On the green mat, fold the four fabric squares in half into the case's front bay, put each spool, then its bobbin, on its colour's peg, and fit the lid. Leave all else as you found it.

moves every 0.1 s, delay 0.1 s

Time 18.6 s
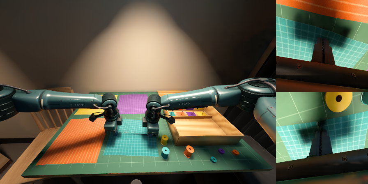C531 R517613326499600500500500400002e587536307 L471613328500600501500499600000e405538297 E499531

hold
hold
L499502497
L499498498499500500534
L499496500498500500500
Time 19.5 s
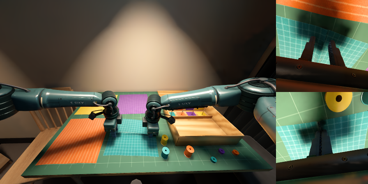C531 R517613326499600500500500400002e587536307 L470611328500600498500502600034e405537297 E499531

L500501504
L500503503
L500504501
L500505500
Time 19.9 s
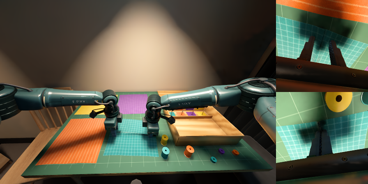C531 R517613326499600500500500400002e587536307 L470611330500600497500503600034e406538298 E499531

L500506500
L500506500
L500505500
hold
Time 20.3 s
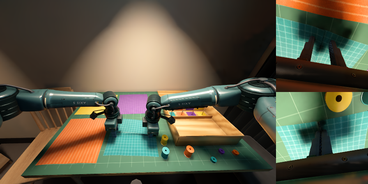C531 R517613326499600500500500400002e587536307 L470613330500600497500503600034e406538298 E499531

L500504500499500500496
L500504499
L500503497499500500496
L500503496
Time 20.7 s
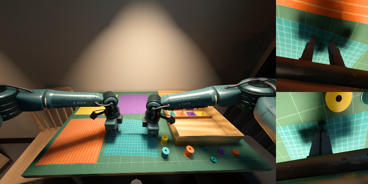C531 R517613326499600500500500400002e587536307 L470613330500600498500502600027e406538298 E499531

L500503495499500500495
hold
L500503496498500500496
L500503496
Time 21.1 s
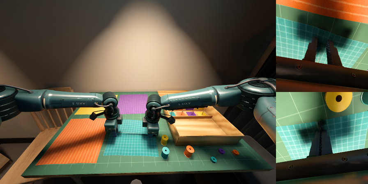C531 R517613326499600500500500400002e587536307 L470613329500600498500502600019e405538298 E499531

L499503496
L499503496
hold
hold
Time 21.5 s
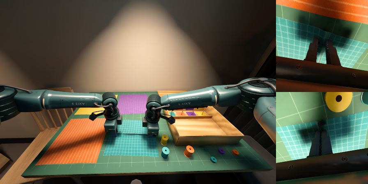C531 R517613326499600500500500400002e587536307 L470613328500600497500503600018e405538297 E499531

hold
L500503496499500500495
L500503495499500500491
L500503494499500500492
L500503495
L500503495499500500495
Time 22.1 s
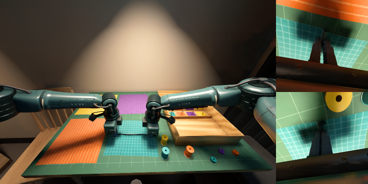C531 R517613326499600500500500400002e587536307 L470613327500600498500502600008e405538297 E499531

L499503495
hold
hold
hold
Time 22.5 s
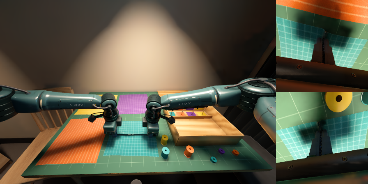C531 R517613326499600500500500400002e587536307 L470613326501600498500502600002e404538297 E499531

R501501501 L500501498
R501499501 L500498498
R501493501 L500493499
R500487500e499489499 L500487500
R500482500500499500500e501488498 L500482500
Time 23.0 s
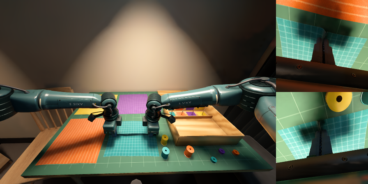C531 R517611326500600500500500400002e587534306 L470610326500600497500503600002e404537296 E499531

R500479500e500488498 L500479501
R500476501500499500500 L500476501
R500474501500498499500 L500473501501500501500
R500472501 L500472500
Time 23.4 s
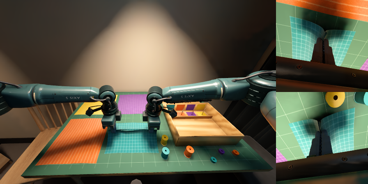C531 R517601326500600500502500400002e588529305 L470601326500600497500503600002e403532295 E499531

R500471501500499500500 L500471500
R500470501500499500500 L500470500500500500500
R500469500499498500500 L500469501
R500469501 L500469501501499500500e500483495
